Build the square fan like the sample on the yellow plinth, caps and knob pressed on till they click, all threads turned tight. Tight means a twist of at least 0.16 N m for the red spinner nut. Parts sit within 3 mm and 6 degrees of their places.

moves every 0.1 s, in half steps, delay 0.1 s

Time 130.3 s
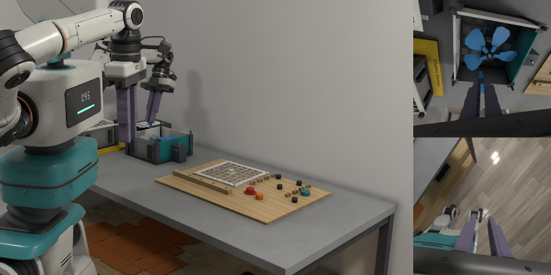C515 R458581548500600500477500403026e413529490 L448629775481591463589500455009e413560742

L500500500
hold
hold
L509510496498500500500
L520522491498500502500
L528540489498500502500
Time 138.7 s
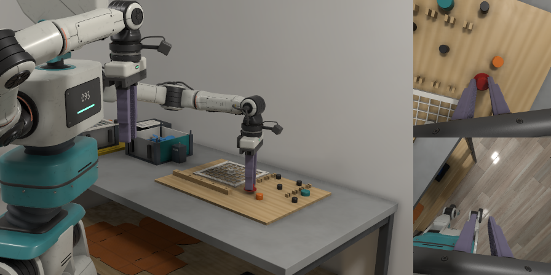C515 R458581548500600500477500403026e413529490 L539653672501600500468500405025e474589712

L479444527500476502500
L460454550500452500500
L444464571500434500500
L434472583500424502500
L433476587500420502500
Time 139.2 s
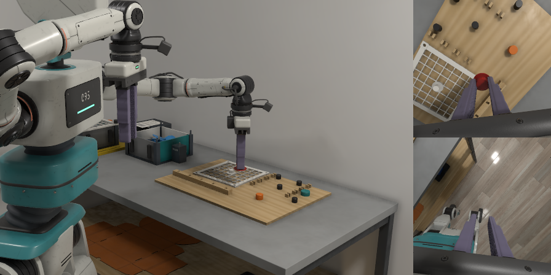C515 R458581548500600500477500403026e413529490 L527641687501600500515500401025e462584725

L434480585500420502500
L432482585500420502500
L431484587500420502500
L433486587500420500500
L434488585500420502500
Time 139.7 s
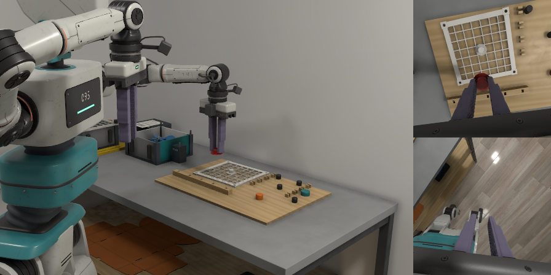C515 R458581548500600500477500403026e413529490 L508636711501600500580499440025e438572739

L434488585500420502500
L433488587500420500500e412452512
L431490587500420500500e418460505
L434492585500420502500
L433492587502420502500
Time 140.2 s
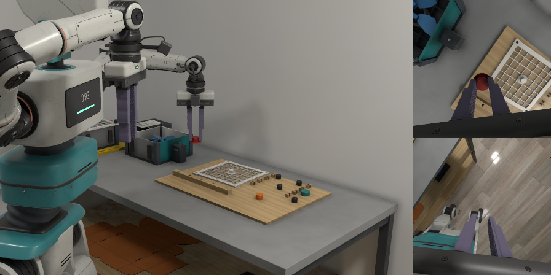C515 R458581548500600500477500403026e413529490 L490633735501600500599499513025e415560742

L433494587502420502500
L432494585500420500500
L432494585500420500500e447480488
L433496587500420500500e457488490
L433498587502420502500e465488490
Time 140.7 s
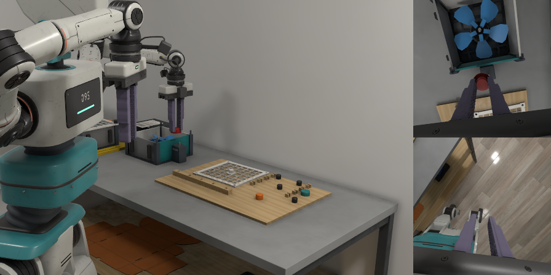C515 R458581548500600500477500403026e413529490 L471631759501600500562500578025e399553739

L436502584502422502500
L439504576502428500500
L455508557500448500500
L471510537500468500500
L489508516502484502500
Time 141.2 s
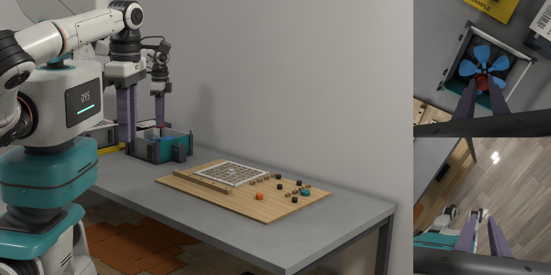C515 R458581548500600500477500403026e413529490 L457633777500600499510501600025e395551738

hold
L500500500
hold
L500502500
L502514500500502498500
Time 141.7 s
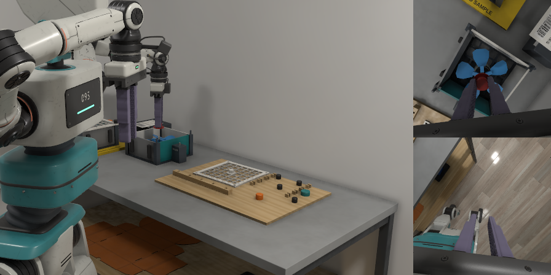C515 R458581548500600500477500403026e413529490 L457633777499600500507500600025e395550738

L502528500
L500534502e501518506
L500534502e501514504
L500526500
L498518500498500500500
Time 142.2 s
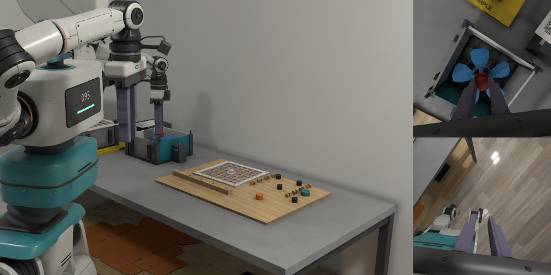C515 R458581548500600500477500403026e413529490 L457642778500600500508500600025e396553739

L500514498
L500512500
L500508500
hold
hold
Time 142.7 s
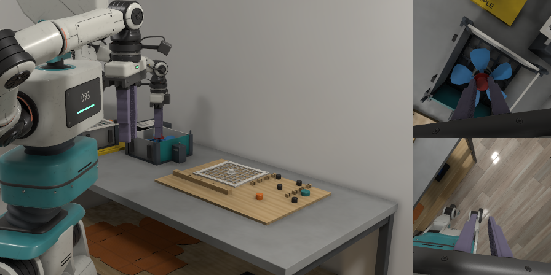C515 R458581548500600500477500403026e413529490 L457644778500600499508501600025e396554739

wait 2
L500500500500546500500
L500502500500592500500e494512501
L500502500500606500500
L500502500500608500500e494514501
L500502500500608500500
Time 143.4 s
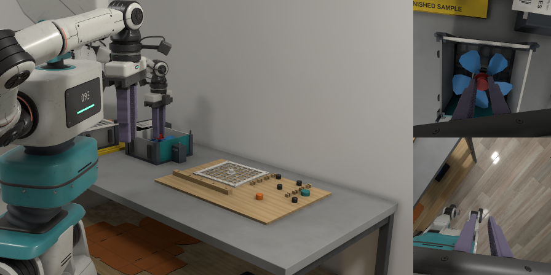C515 R458581548500600500477500403026e413529490 L457644778500600499567501575025e396556739

L500502500500608500500
L500502500500608500500e494514501
L500502500500610500500
L500502500500610500500
L500502500500608500500e496512501
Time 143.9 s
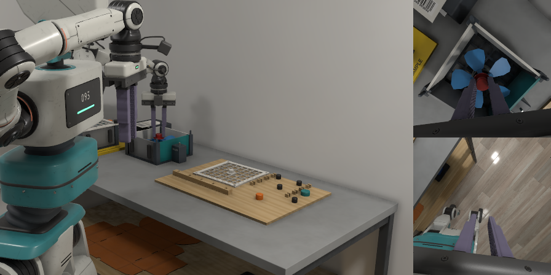C515 R458581548500600500477500403026e413529490 L457644778499600500598501481025e395559740

L500502500500608500500
L500502500500608500500
L500502500500608500500e500510502
L500502500500608500500
L500502500500608500500e498512502
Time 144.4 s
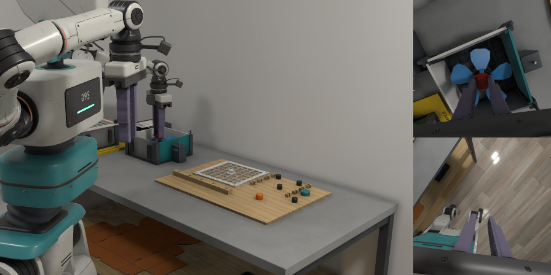C515 R458581548500600500477500403026e413529490 L457644778500600500534501406025e393561740

L500502500500608500500
L500502500500608500500
L500502500500608500500e502508502
L500502500500608500500
L500502500500608500500e502510502
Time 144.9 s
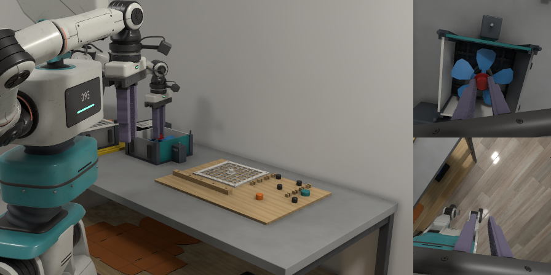C515 R458581548500600500477500403026e413529490 L457644778500600501437501422025e393563740

L500502500500610500500
L500502500500610500500e498506500
L500502500500608500500
L500502500500608500500e498506500
L500502500500608500500
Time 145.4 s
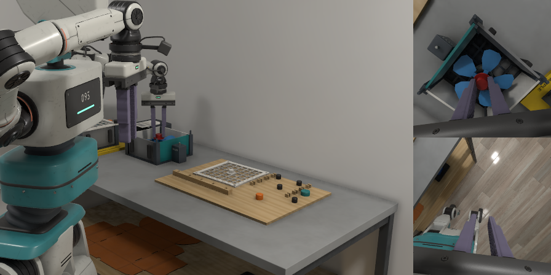C515 R458581548500600500477500403026e413529490 L457644778501600500401501514025e392565740

L500502500500602500500e498506500
L500502500500568500500
L500502500500532500500
hold
L500502500500502500500
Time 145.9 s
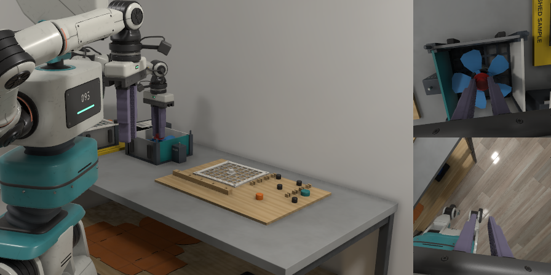C515 R458581548500600500477500403026e413529490 L457644778501600500429500570025e392566740

hold
hold
L500502500500500500511
hold
hold
hold
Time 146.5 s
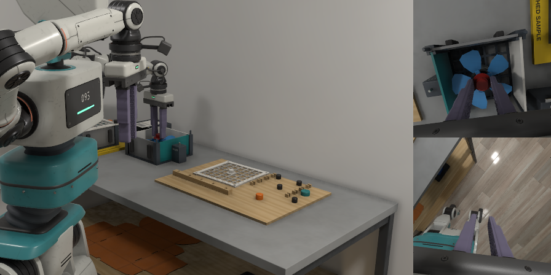C515 R458581548500600500477500403026e413529490 L457645778500600500430500571036e392566740

L500498500500474500500
L500498500500430500500e498502500
L500500502500400500500
L500500502500392500500
L500500500500390500500e502496500
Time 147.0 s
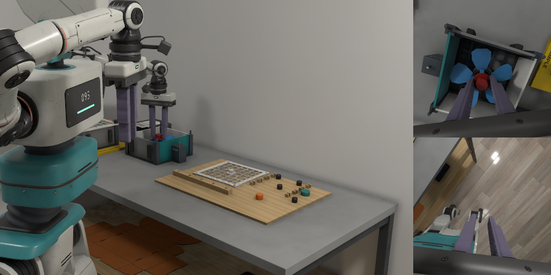C515 R458581548500600500477500403026e413529490 L457644778500600500401500513036e392565740

L500500498500390500500
L500500500500392500500
L500500500500392500500e502496500
L500500500500390500500
L500500500500390500500
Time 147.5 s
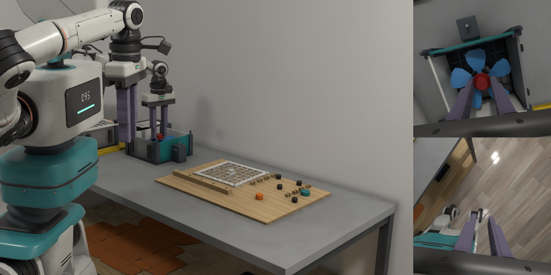C515 R458581548500600500477500403026e413529490 L457644778500600500439500421036e393563740

L500498500500390500500e502496500
L500498500500390500500
L500500500500392500500
L500500500500392500500e504496501
L500500500500390500500
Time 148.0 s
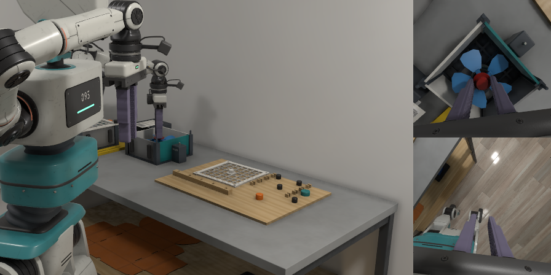C515 R458581548500600500477500403026e413529490 L457644778499600500537500407036e394561740

L500500500502390500500
L500500500502392500500e502494500
L500500500500392500500
L500500500500390500500
L500500500500390500500e502490498
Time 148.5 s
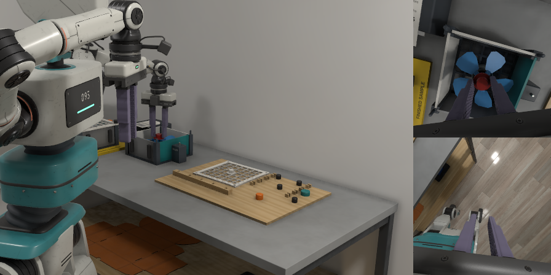C515 R458581548500600500477500403026e413529490 L456644778499600500599500485036e395559740

L500500498500392500500
L500500500500392500500e502490498
L500500500500390500500
L500500500500390500500e502490498
L500500500500416500464
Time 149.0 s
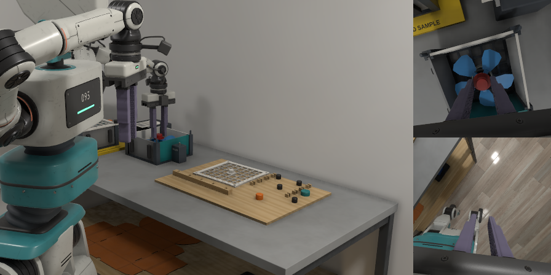C515 R458581548500600500477500403026e413529490 L457644778500600499563500578036e395556739

L500500500500460500500
hold
hold
L500500500
hold
L500500500500524500500
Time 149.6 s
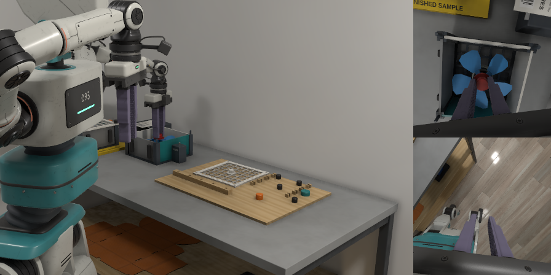C515 R458581548500600500477500403026e413529490 L457644778500600500548500588025e396555739

L500500500500568500500e496510501
L500500500500598500500
L500500500500606500500
L500500500500608500500e496514501
L500500500500608500500
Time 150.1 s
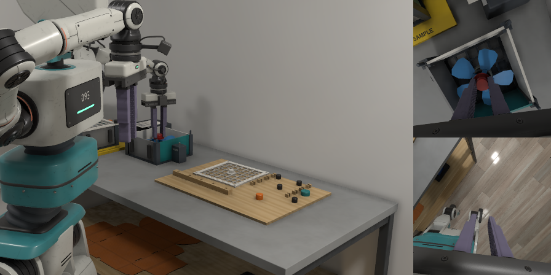C515 R458581548500600500477500403026e413529490 L457644778500600500595500531025e395558740

L500500500500608500500
L500500500500608500500e496512501
L500500500500608500500
L500500500500610500500
L500500500500610500500e494510499
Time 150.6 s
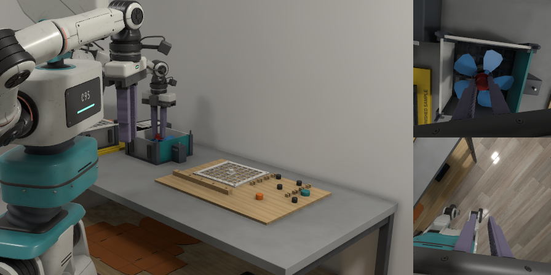C515 R458581548500600500477500403026e413529490 L457644778500600500576500435025e394560740

L500500500500608500500
L500500500500608500500
L500500500500608500500e494508499
L500500500500608500500
L500500500500608500500
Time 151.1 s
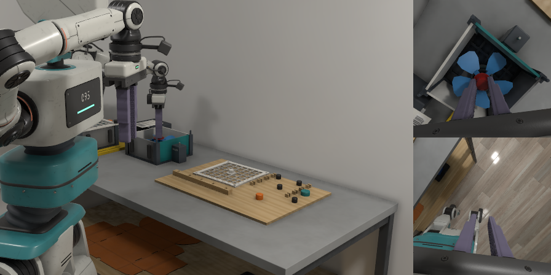C515 R458581548500600500477500403026e413529490 L457644778500600500483500401025e393563740

L500500500500608500500e494510499
L500500500500608500500
L500500502500608500500
L500500502500608500500e496508499
L500500500500608500500
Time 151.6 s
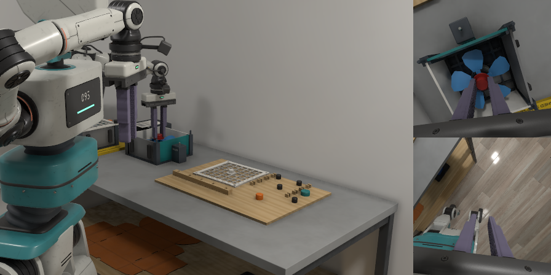C515 R458581548500600500477500403026e413529490 L457644778500600500407500464025e393565740

L500500500500608500500
L500500500500608500500e498504500
L500500500500608500500
L500500500500586500500e496510499
L500500500500548500500
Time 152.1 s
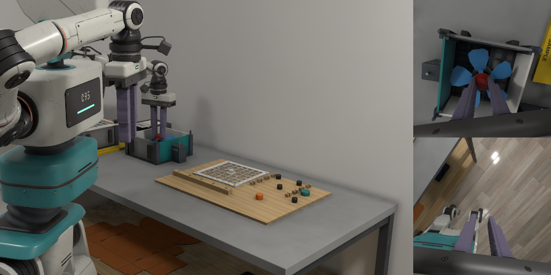C515 R458581548500600500477500403026e413529490 L457644778500600500419500559025e392566740

L500500500500520500500
hold
hold
L500500500500500500511
hold
hold
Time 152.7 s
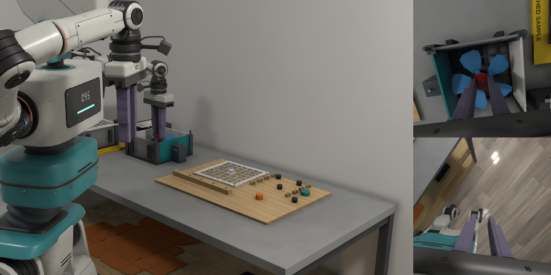C515 R458581548500600500477500403026e413529490 L457644778500600500429500571025e392566740

hold
hold
hold
L500500500500492500500
L500500500500454500500
L500500500500412500500
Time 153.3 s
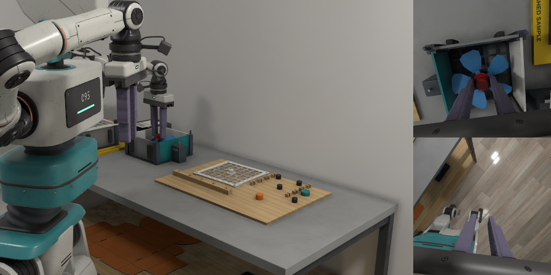C515 R458581548500600500477500403026e413529490 L457644778500600500424500565036e392566740

L500500500500394500500e502496500
L500500500500392500500
L500500502500392500500e502498500
L500500502500390500500
L502500500500390498500
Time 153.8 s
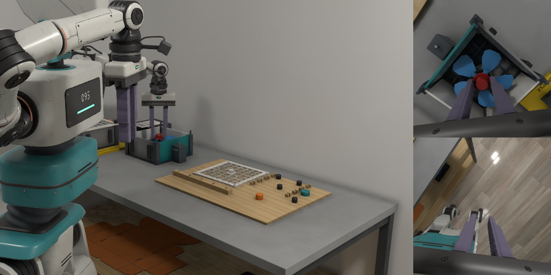C515 R458581548500600500477500403026e413529490 L457644778500600500404500472036e393564740

L500500498500390498500e498496500
L498498500500390500500
L500500500500392500500
L500500500500392500500e502498500
L500500500500390500500
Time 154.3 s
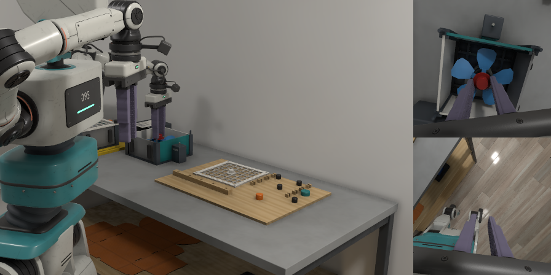C515 R458581548500600500477500403026e413529490 L457644778500600500476500403036e393563740

L500500500500390500500
L500500500500392500500e504494501
L500500500500392500500
L500500500500390500500
L500500500500390500500e504494501
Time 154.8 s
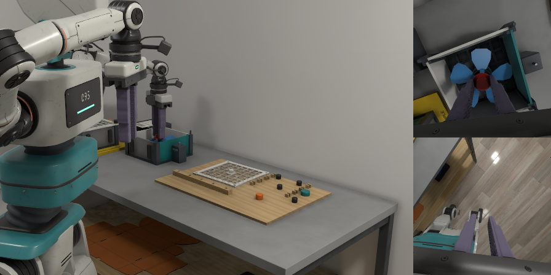C515 R458581548500600500477500403026e413529490 L457644778500600500571500430036e394560740

L500500500500392500500
L500500500500392500500
L500500500500390500500e500490498
L500500500500390500500
L500500500500392500500e502490498
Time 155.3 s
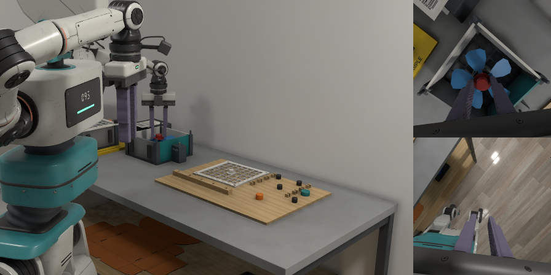C515 R458581548500600500477500403026e413529490 L457644778500600499596500526036e395558739

L500500500500392500500
L500500498500398500464e504494501
L500500500500436502500
L500500500500478500500
hold
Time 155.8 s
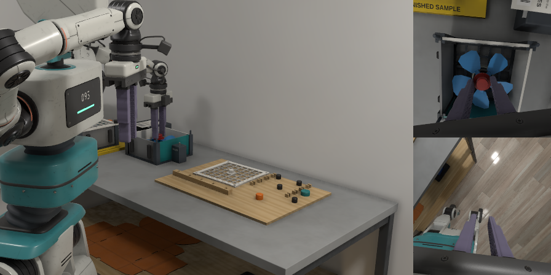C515 R458581548500600500477500403026e413529490 L457644778500600500548500587027e395556739

hold
hold
L500500500500508500500
L500500500500546500500
L500500500500586500500
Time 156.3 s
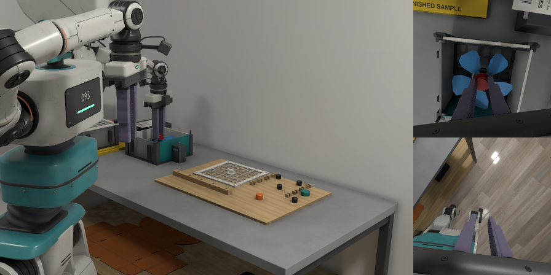C515 R458581548500600500477500403026e413529490 L457644778500600500561500579025e395556739

L500500500500604500500e496514501
L500500500500608500500
L500500500500608500500
L500500500500608500500e496512501
L500500500500608500500
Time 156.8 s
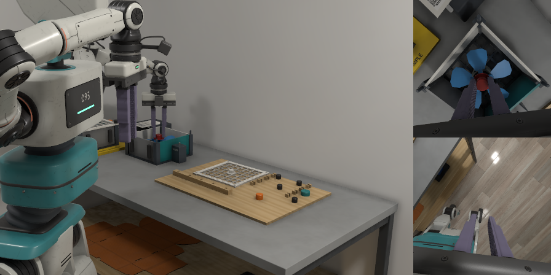C515 R458581548500600500477500403026e413529490 L457644778500600500600500491025e395559740

L500500500500608500500
L500500500500608500500e498512502
L500500500500608500500
L500500500500608500500
L500500500500608500500e494508499
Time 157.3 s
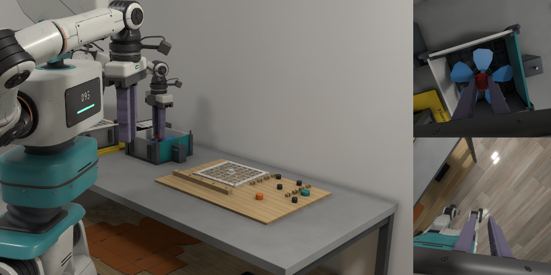C515 R458581548500600500477500403026e413529490 L457645778500600500543500410025e394561740

L500500500500608500500
L500500500500608500500
L500500500500608500500e500510502
L500500500500608500500
L500500502500608500500
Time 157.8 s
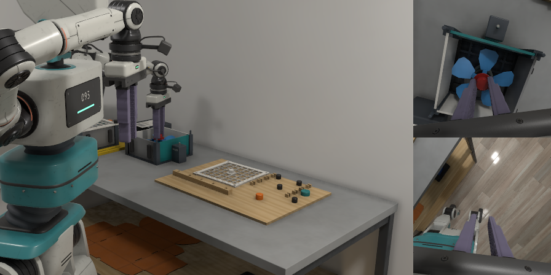C515 R458581548500600500477500403026e413529490 L457645778500600500445500416025e393563740

L500500502500608500500e498506500
L500500502500608500500
L500500502500608500500e496508499
L500500502500608500500
L500500502500608500500e498506500
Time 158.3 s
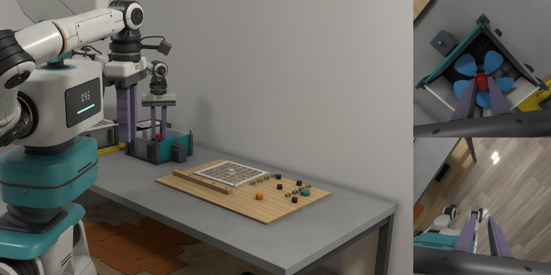C515 R458581548500600500477500403026e413529490 L457645777500600500400500504025e392565740

L500500502500608500500
L500500502500602500500e498506500
L500500502500568500500
L500500500500532500500
L500500500500512500500
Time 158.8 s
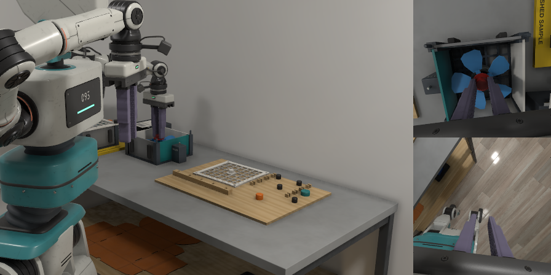C515 R458581548500600500477500403026e413529490 L457645777500600500428500570025e392566740

hold
hold
L500500502500500500511
hold
hold
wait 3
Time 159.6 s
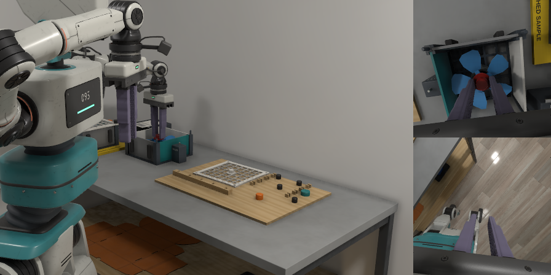C515 R458581548500600500477500403026e413529490 L457645778500600500429500571036e392566740

L500500498500492500500
L500500498500454500500e498504500
L500500500500412500500
L500500500500394500500
L500500500500392500500e502496500
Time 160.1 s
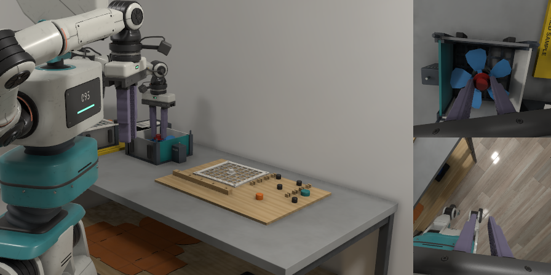C515 R458581548500600500477500403026e413529490 L457645778500600500406500533036e392565740

L500500500500390500500
L500500500500390500500
L500500500500390500500e502496500
L502500500500392500500
L500500500500392500500
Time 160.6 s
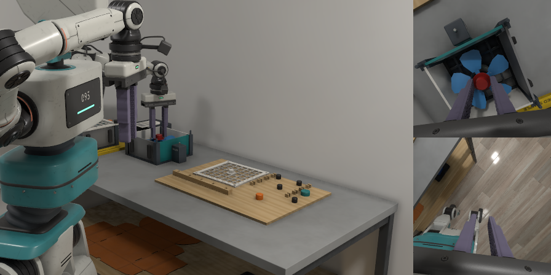C515 R458581548500600500477500403026e413529490 L457645778500600500424500435036e393564740

L500500500500390500500e502496500
L500500500500390500500
L500500500500392500500
L500500500500392500500e496496497
L500500500502390500500
